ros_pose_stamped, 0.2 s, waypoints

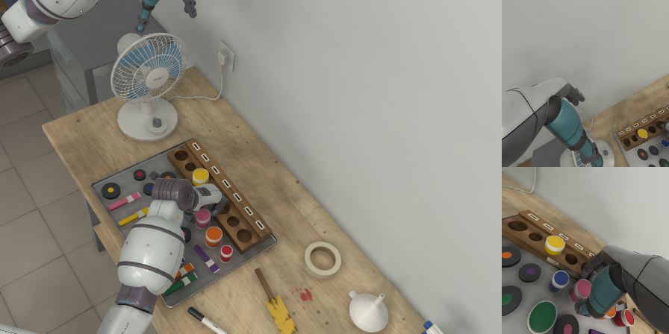R 773 -173 61, -1 0 -100, 100 -2 -1, 53, tips 21 22 153, 33 94 155, 9 95 154. L 817 92 581, 0 0 -100, -100 0 0, 119, tips 21 14 152, 30 -130 154, 6 -130 154. Base. Camera 283 -814 1371, 44 43 -79, 79 -60 12
right_pose: {position: {x: 0.7735, y: -0.1733, z: 0.0608}, orientation: {x: -0.713, y: -0.701, z: 0.003, w: 0.001}}
right_gripper: {position: 0.0525}
right_thumb: {thumb_x: 0.0215, thumb_y: 0.0216, thumb_z: 0.1535}
right_index: {index_x: 0.0334, index_y: 0.0944, index_z: 0.1549}
right_middle: {middle_x: 0.0091, middle_y: 0.0947, middle_z: 0.1544}
left_pose: {position: {x: 0.8165, y: 0.0918, z: 0.5810}, orientation: {x: 0.707, y: -0.708, z: -0.001, w: 0.002}}
left_gripper: {position: 0.1190}
left_thumb: {thumb_x: 0.0214, thumb_y: 0.0135, thumb_z: 0.1519}
left_index: {index_x: 0.0299, index_y: -0.1296, index_z: 0.1536}
left_middle: {middle_x: 0.0058, middle_y: -0.1301, middle_z: 0.1545}
base: {forward: 0.0000, left: 0.0000, turn_left: 0.000}

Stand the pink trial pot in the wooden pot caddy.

right_pose: {position: {x: 0.7736, y: -0.1733, z: 0.0607}, orientation: {x: -0.713, y: -0.701, z: 0.003, w: 0.001}}
right_gripper: {position: 0.0454}
right_thumb: {thumb_x: 0.0215, thumb_y: 0.0261, thumb_z: 0.1535}
right_index: {index_x: 0.0334, index_y: 0.0894, index_z: 0.1549}
right_middle: {middle_x: 0.0091, middle_y: 0.0907, middle_z: 0.1544}
left_pose: {position: {x: 0.8166, y: 0.0917, z: 0.5809}, orientation: {x: 0.707, y: -0.708, z: -0.001, w: 0.002}}
